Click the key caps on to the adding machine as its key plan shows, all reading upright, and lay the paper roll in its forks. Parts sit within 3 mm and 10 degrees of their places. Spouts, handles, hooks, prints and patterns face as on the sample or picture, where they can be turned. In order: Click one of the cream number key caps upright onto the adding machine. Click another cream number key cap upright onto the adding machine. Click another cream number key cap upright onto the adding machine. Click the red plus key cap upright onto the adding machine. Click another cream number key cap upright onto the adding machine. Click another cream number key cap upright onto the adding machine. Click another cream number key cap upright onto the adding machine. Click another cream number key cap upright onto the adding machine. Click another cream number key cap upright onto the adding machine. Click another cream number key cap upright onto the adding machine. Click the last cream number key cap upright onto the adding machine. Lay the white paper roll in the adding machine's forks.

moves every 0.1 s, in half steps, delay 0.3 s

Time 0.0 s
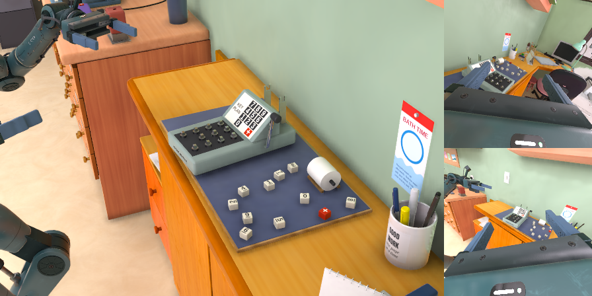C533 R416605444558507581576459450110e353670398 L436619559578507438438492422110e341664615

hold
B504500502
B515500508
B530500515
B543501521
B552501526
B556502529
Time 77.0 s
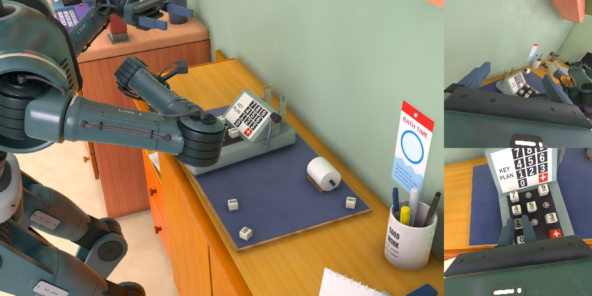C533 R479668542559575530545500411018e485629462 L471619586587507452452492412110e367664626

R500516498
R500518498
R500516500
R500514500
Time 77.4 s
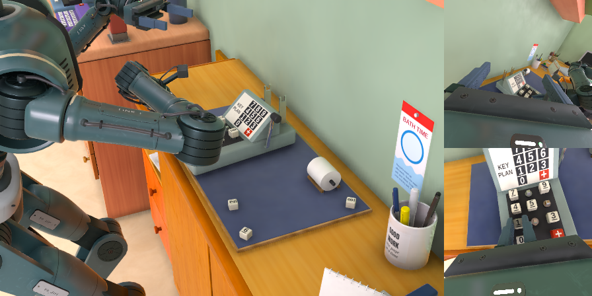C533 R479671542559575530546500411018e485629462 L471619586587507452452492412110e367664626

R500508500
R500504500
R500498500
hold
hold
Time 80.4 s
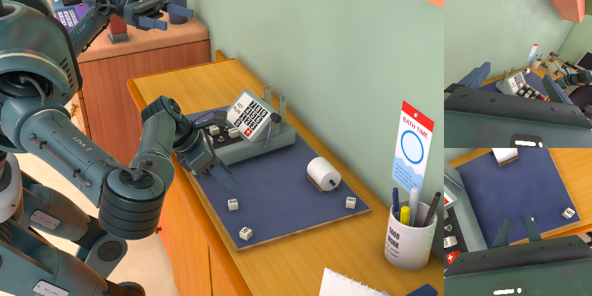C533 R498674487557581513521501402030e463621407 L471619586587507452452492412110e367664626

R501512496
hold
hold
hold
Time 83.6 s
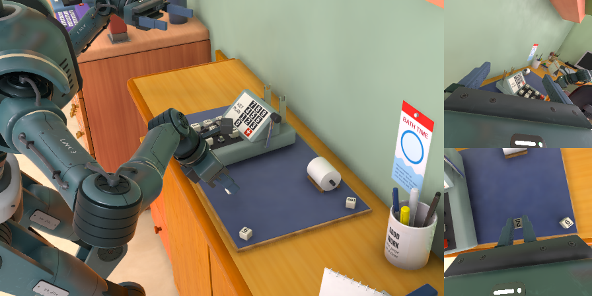C533 R498675487552582526544500410018e456618400 L471619586587507452452492412110e367664626

R491486523500462500500
R492488521500464500500e500486498
R492490521500464500500
R492490521500462500500
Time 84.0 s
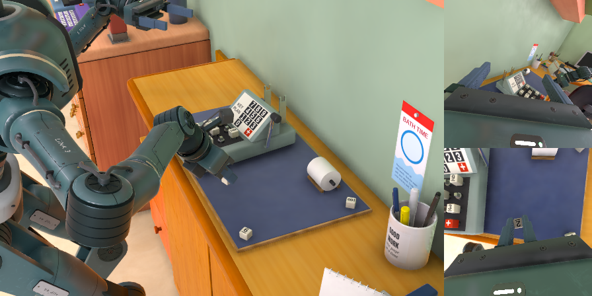C533 R497672492542582539568500426018e454616399 L471619586587507452452492412110e367664626

R491490523500462500500
R492490521500462500500
R492490521500462500500
R491490523500462500500
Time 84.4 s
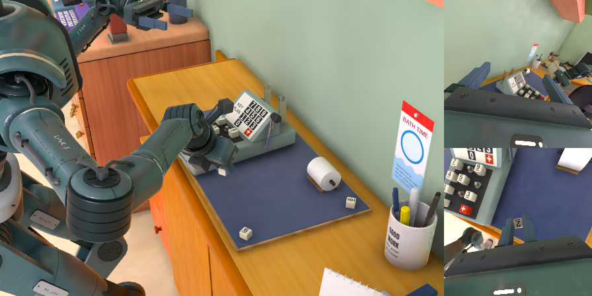C533 R495670496532582548583500445018e455614399 L471619586587507452452492412110e367664626

R492492521500464500500
R492494521500464500500
R492494521500462500500
R492492521500462500500
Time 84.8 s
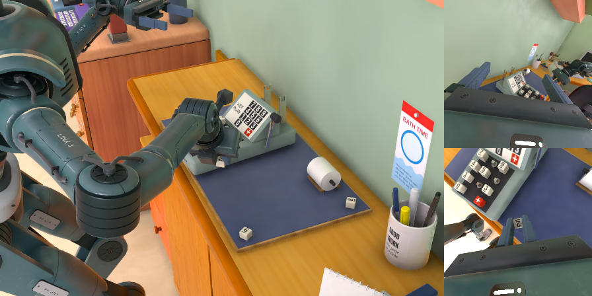C533 R493667501515582556597500474018e458614401 L471619586587507452452492412110e367664626

R490494520500462500500
R490496520500462500500
R492496521500464500500
R492494519500464500500
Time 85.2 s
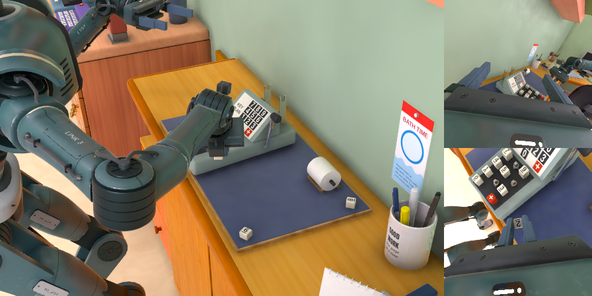C533 R492666505501582558600500499018e463615406 L471619586587507452452492412110e367664626

R492496517500466500500e526494530
R496498511500478500500e518496522
hold
hold
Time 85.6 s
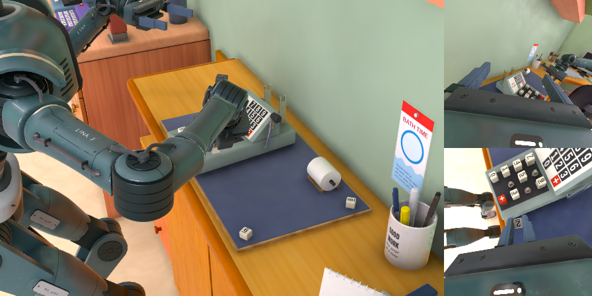C533 R490665510483582555595500530018e469616412 L471619586587507452452492412110e367664626

hold
R496498509500486500500
R492498517498470500500
R492498521498462500500
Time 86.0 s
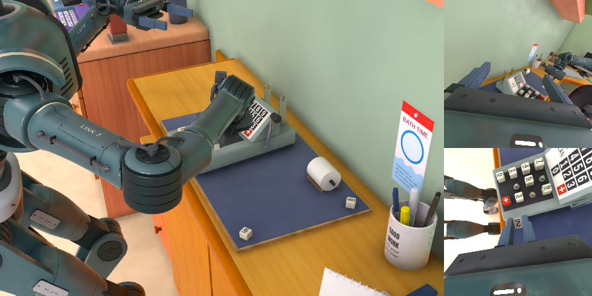C533 R489664511477582553592500540018e471616415 L471619586587507452452492412110e367664626

R492496519500462500500
R492498519500464500500
R492500519500464500500
R492500519500462500500
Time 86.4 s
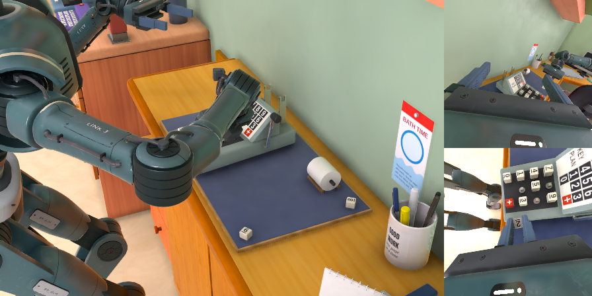C533 R488664514470582548585500553018e475616420 L471619586587507452453492412110e367664626

R492498519500462500500
R492500519500464500500
R492500519500464500500e518494549
R492500519500464500500
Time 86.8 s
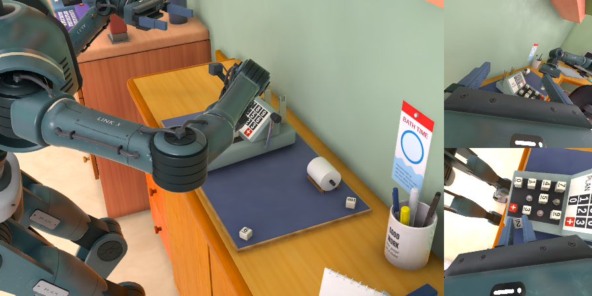C533 R486664518456582536564500577018e480617430 L471619586587507452453492412110e367664626

R492500519500464500500
R492502519498462500500
R494504519498462500500
R494504519500464500500
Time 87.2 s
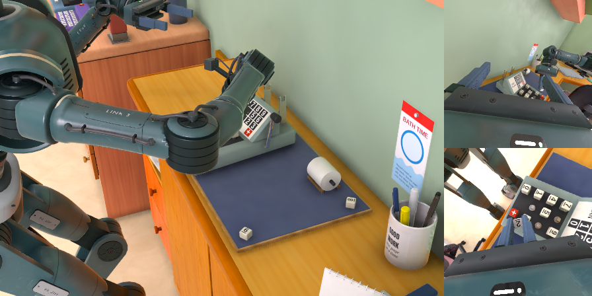C533 R485664522448582522540500592018e484617442 L471619586587507452453492412110e367664626

R492504519500464500500
R492504519500464500500
R494504519500462500500
R494504517500464498500
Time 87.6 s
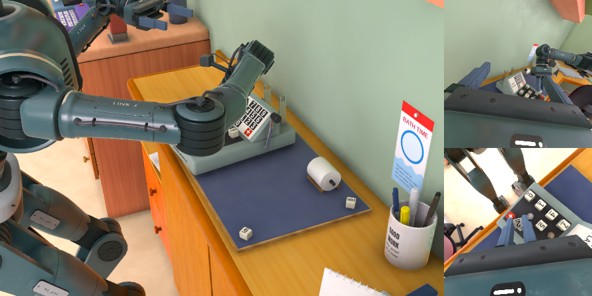C533 R483664527444582506512501599018e487617454 L471619586587507452453492412110e367664626

R495504515500464498500e500480551
R496504511500464500500e498476549
R496504509500464500500e496476546
R499504506500472500500e495480532
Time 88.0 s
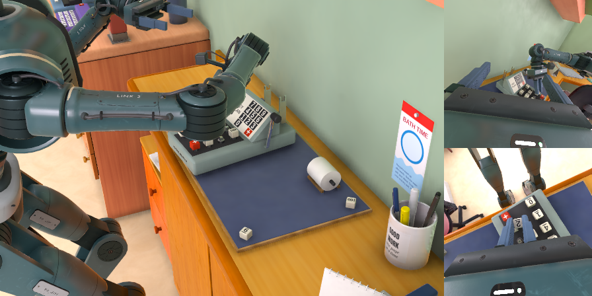C533 R482665530444582491486501599018e487617466 L471619586587507452453492412110e367664626

R499504504500484500500
R500506502
R500508500500498500500
Re500494500
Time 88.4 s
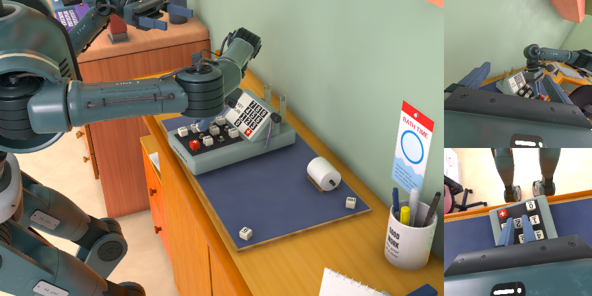C533 R481666533449582476459501591018e486612476 L471619586587507452453492412110e367664626

hold
hold
hold
R502504498
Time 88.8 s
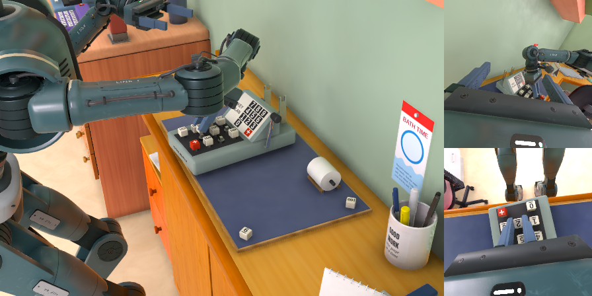C533 R481668533450582474456501590018e486612477 L471619586587507452452492412110e368665626

R502510498
R500510500
R500510500
R500512500
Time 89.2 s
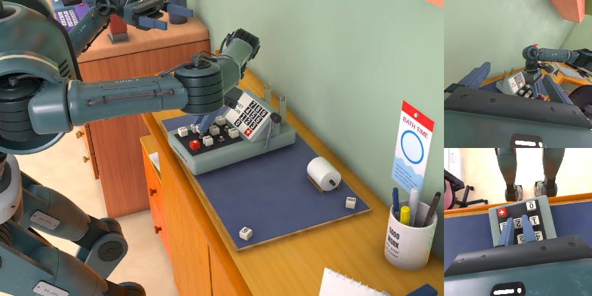C533 R481668533450582474456501590018e486612477 L471619586587507452452492412110e368665626

R500514500
R500520500
R500522500
R500514500
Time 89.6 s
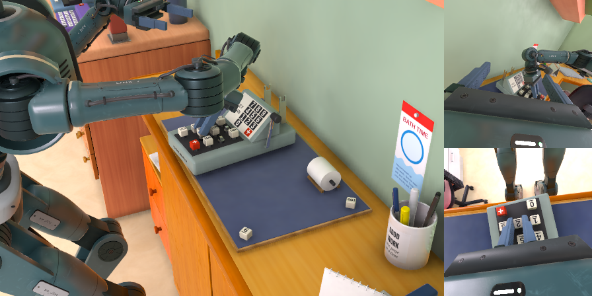C533 R481670533450582474456501590018e486613477 L471619586587507452452492412110e368665626

hold
R502512498
R500506498
R500502498
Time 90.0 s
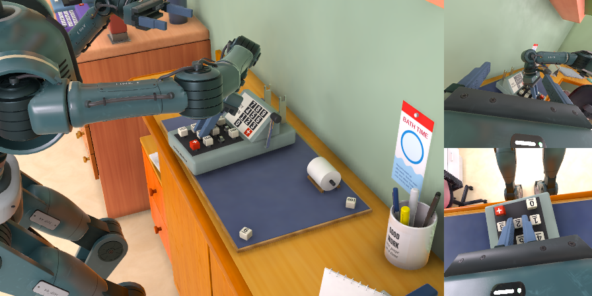C533 R481672533449582474456501590018e486614477 L471619586587507452452492412110e368665626

R500498500
R500496500
hold
hold
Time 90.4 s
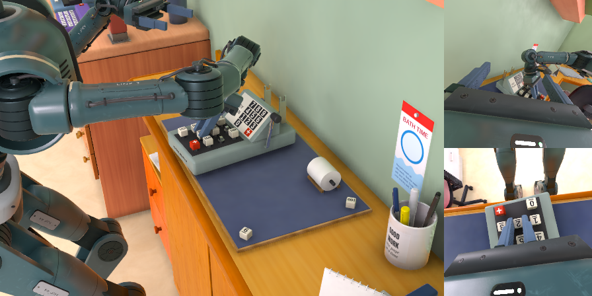C533 R481672533449582474456501590018e486614477 L471619586587507452452492412110e368665626

R500500500500500500500
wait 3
R500500500500500500510
R500500500500500500504
hold
hold
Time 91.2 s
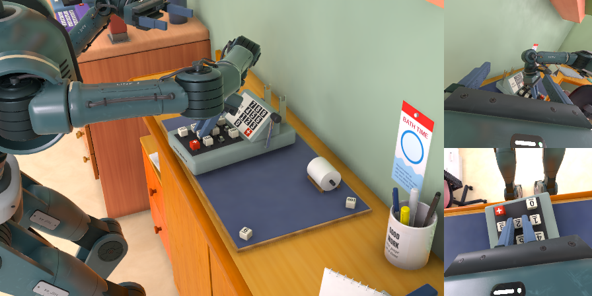C533 R481672533449582475456500590018e486614477 L471619586587507452452492412110e368665626

R500492500
R500474500498500500500
R505460495498502498500
R519462488504508493500
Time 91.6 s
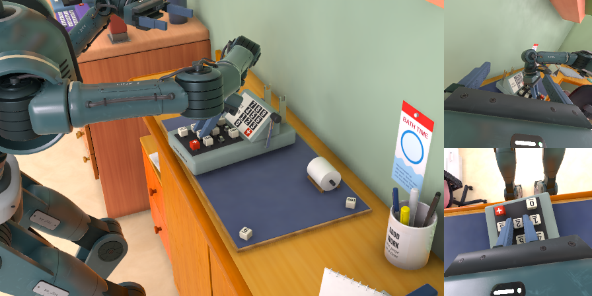C533 R481672533449582475456500590022e486614477 L471619586587507452452492412110e368665626

R536468477506514489508
R552472466507516487500
R566476457506518483500
R576482450506520483500
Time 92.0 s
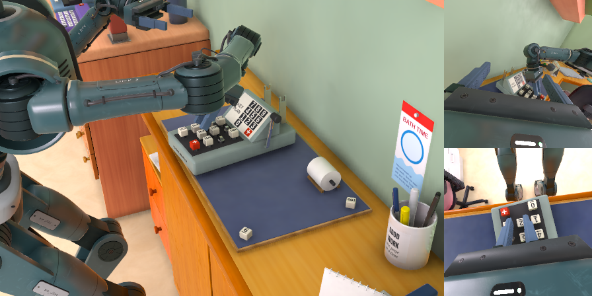C533 R483664532451584476458501591022e487610474 L471619586587507452452492412110e368665626

R581486445506522483500
R583492444504520482500
R585496446504520480500
R583502446502520480500e495490464
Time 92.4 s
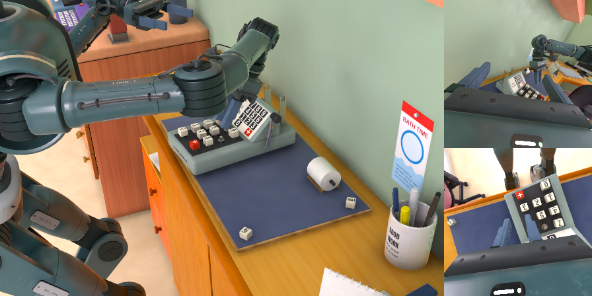C533 R497659522459590487471501596030e487606463 L471619586587507452452492412110e368665626

R583508444502520482500e496490473
R583512444502520482500
R583518446502520480500
R583524444500520480500
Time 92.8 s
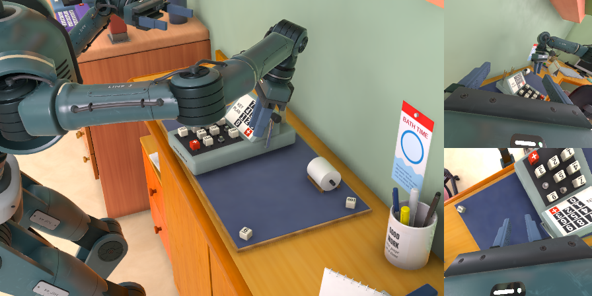C533 R515658510470595495487501599030e487604453 L471619586587507452452492412110e368665626

R585528444498520481500
R585534444498520481500
R580538447498520481500
R576540450498520481500
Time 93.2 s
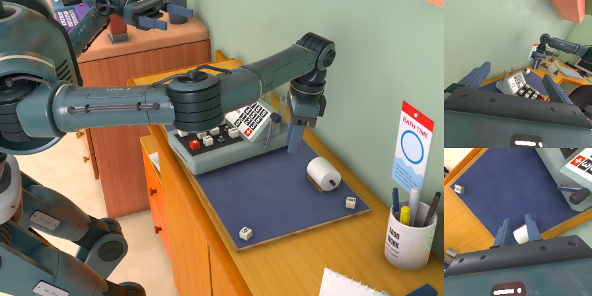C533 R534662498484599500502500600030e486604449 L471619586587507452452492412110e368665627

R566540459496520481500
R554538466496520479500
R540534476496518481500
R524532485497514487500
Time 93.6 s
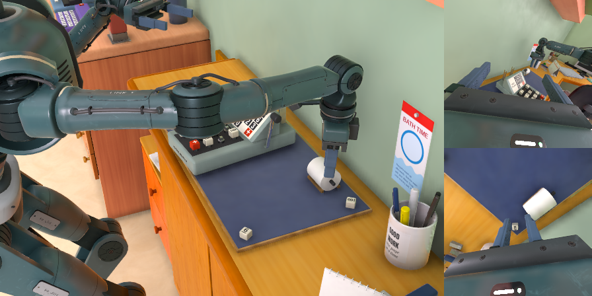C533 R552670485497600500518501598030e487609452 L471619586587507452452492412110e368665627

R511528494497508493500
R504516499
R502508500
hold
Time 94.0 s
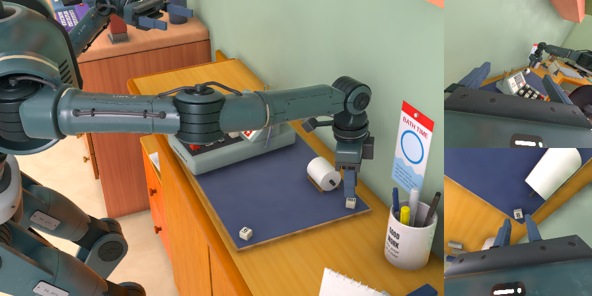C533 R561677479510599496531500595030e487613453 L471619586587507452452492412110e368665627

hold
hold
R500512502
R500522502
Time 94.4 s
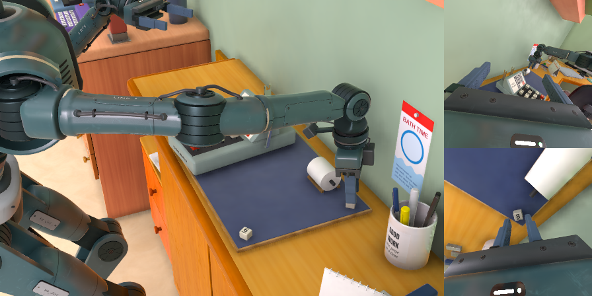C533 R562680479511599496532501595030e487614454 L471619586587507452452492412110e368665627

R498524502
R500518500
hold
R500504500
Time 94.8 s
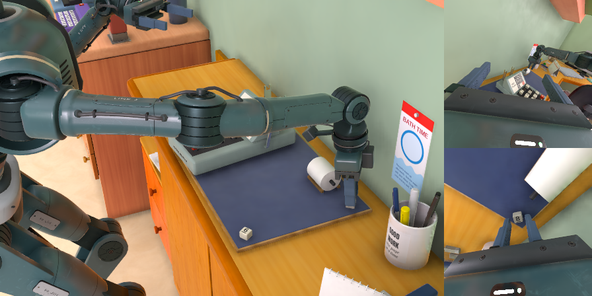C533 R561682479511599496532501595030e487615454 L471619586587507452452492412110e368665627

hold
R500500500500500500491
hold
hold
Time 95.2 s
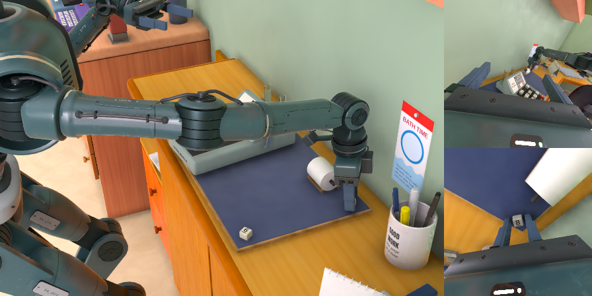C533 R561685479511599496532501595030e487617455 L471619586587507452452492412110e368665627

R500500500500500500491
hold
hold
hold
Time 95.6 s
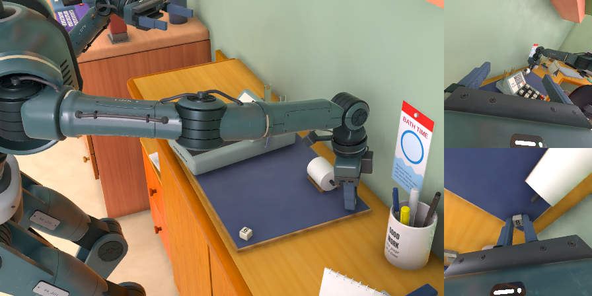C533 R561685479511599496532501595019e487617455 L471619586587507452452492412110e368665627

R500500500500500500492
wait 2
R500482500
R498462502
R492450507500510500500
R487450512500522500500
R477450520500530500500
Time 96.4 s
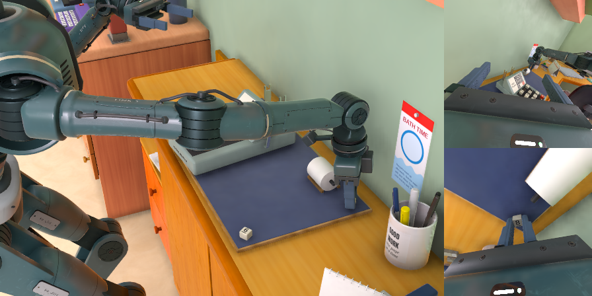C533 R561685479511599496532501595018e487616454 L471619586587507452452492412110e368665627

R470452528500536500500
R464454533500538500500
R462456537500538500500
R460458537502538500500
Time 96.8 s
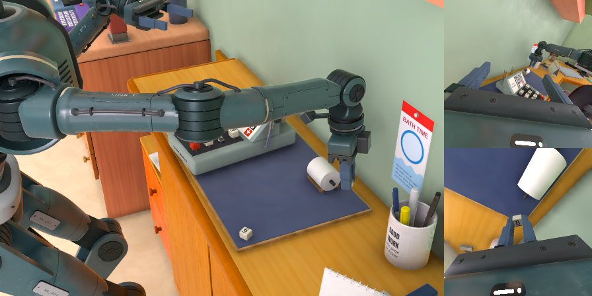C533 R559674481511599495542500591018e487609451 L471619586587507452452492412110e368665627

R460462537502538500500
R462464537500538500500e498470508
R461468539500538502500
R459470538500540502500
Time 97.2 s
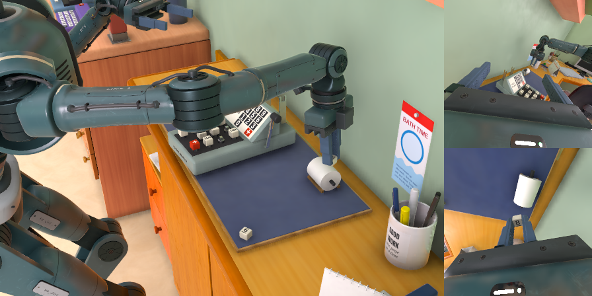C533 R550663490509599492569499572018e486603449 L471619586587507452452492412110e368665627

R459474538500540500500
R461478539500538500500
R462480537500538500500
R459484538500538500500
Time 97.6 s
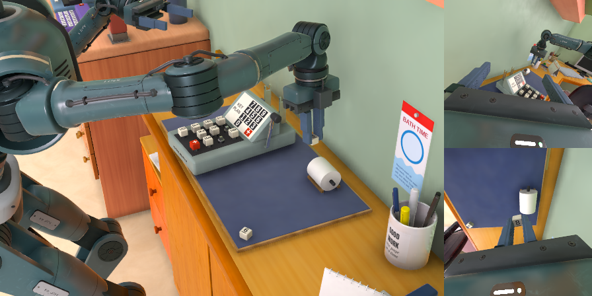C533 R543656497506599490585500552018e486598451 L471619586587507452452492412110e368665626

R459488538502538500500
R462492537502538500500
R462494537500538500500
R461498539500538500500
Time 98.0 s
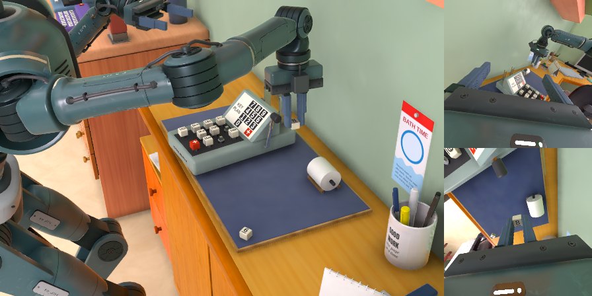C533 R533651507503599489598499522018e485595454 L471619586587507452452492412110e368665626

R459502538500538500500
R460504537500538500500
R462506537500538502500
R462510537500538500500
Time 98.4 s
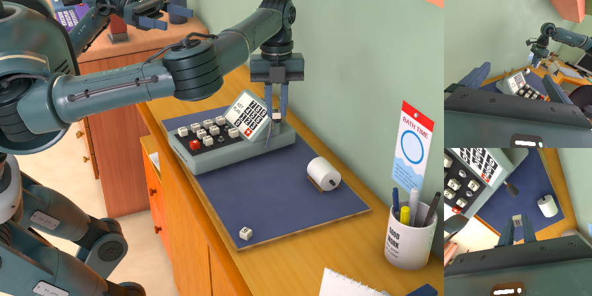C533 R524650515500599489600499492018e485593457 L471619586587507452452492412110e368665626

R461516539500538500500
R459518538502538500500
R461520539502540500500
R462524537500538500500
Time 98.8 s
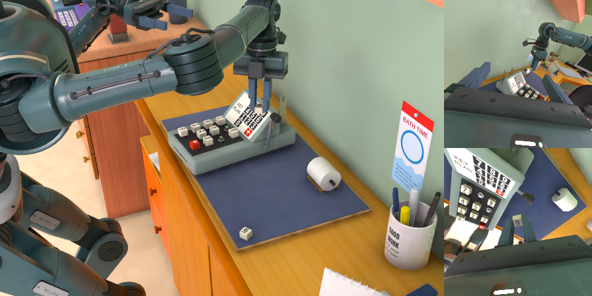C533 R515651524497599490593499464018e485593462 L471619586587507452452492412110e368665626

R462526537500538500500e499500524
R464528535500538500500
R467528532500538500500
R472530525500538500500
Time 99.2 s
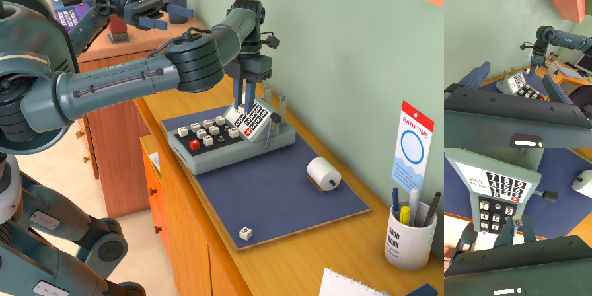C533 R506656532494599492579500438018e486595467 L471619586587507452452492412110e368665626

R479530520502536500500
R487530514502528500500
R494528507500518500500
R498520502
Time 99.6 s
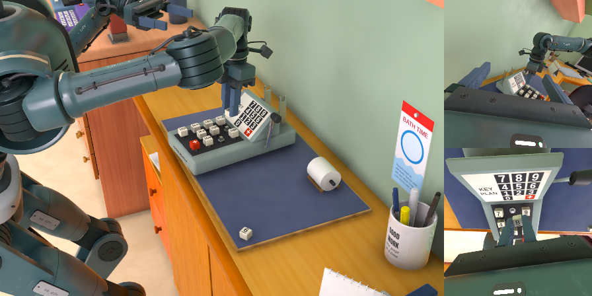C533 R500661539492599493560500420018e486596471 L471619586587507452452492412110e368665626

R500510500500502500500
R500504500
hold
hold
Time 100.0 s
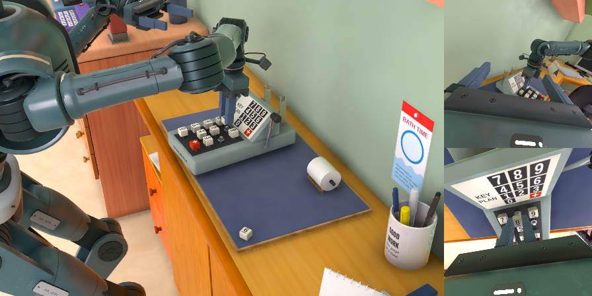C533 R497668541490599496545500411018e486598472 L471619586587507452452492412110e368665626

hold
R500504500
R502508500
R502510500
R500510500
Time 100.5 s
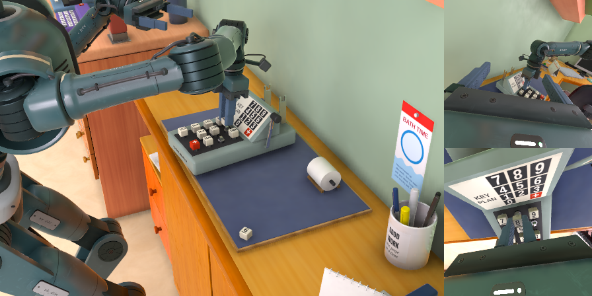C533 R497668541490599496544500410018e486599472 L471619586587507452452492412110e368665626

R498512500
R500514500
R500516500
R500516500
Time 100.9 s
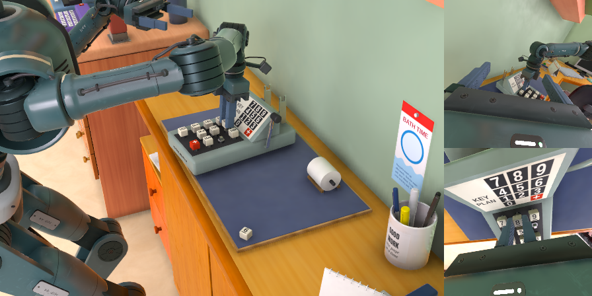C533 R497670541491599496544500410018e486600472 L471619586587507452452492412110e368665626

R500518498
R500518500
R500514500
R500510500
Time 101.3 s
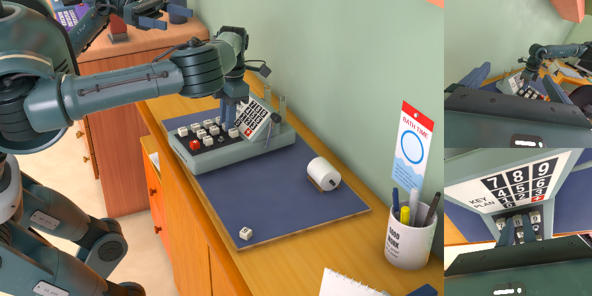C533 R497672541491599496544500410018e486601473 L471619586587507452452492412110e368665626

R500504500
R500498500
hold
hold
hold
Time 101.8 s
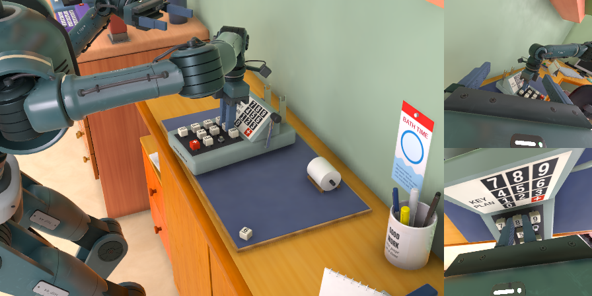C533 R497672541490599496544500410018e486601473 L471619586587507452452492412110e368665626

hold
R500496500
hold
hold
R500500500
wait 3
R500500500500500500510
R500500500500500500504
hold
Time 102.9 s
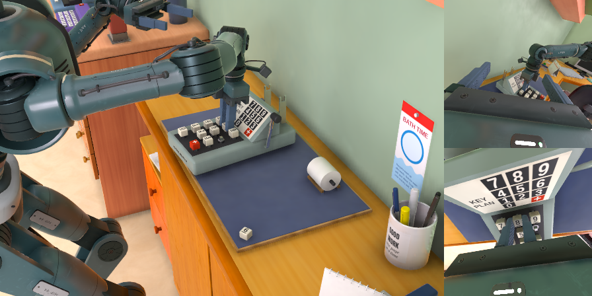C533 R497672541490599496544501410018e486601473 L471619586587507452452492412110e368665626

hold
R500492500
R500472500
R499464494500498498500
